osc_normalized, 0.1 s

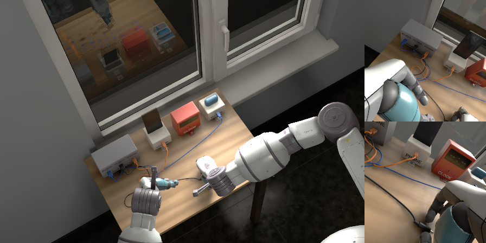R 756 52 0, 0 1 -100, 97 -22 -1, 10, tips 24 37 133, 26 80 135, 9 54 93. L 747 207 185, -1 -74 -67, -68 -48 55, 9, tips 21 -37 153, 24 -79 154, 9 -54 93. Base. Camera 81 417 1946, 43 -19 -88, -51 -86 -7

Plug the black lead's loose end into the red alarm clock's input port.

[0.001, -0.001, -0.009, 0.000, 0.000, 0.000, 0.83, 0.000, 0.000, 0.000, 0.000, 0.000, 0.000, 0.000, 0.000, 0.000, 0.000, 0.000, 0.000, 0.000, 0.000, 0.000, 0.85, 0.000, 0.000, 0.000, 0.000, 0.000, 0.000, 0.000, 0.000, 0.000, 0.000, 0.000, 0.000]
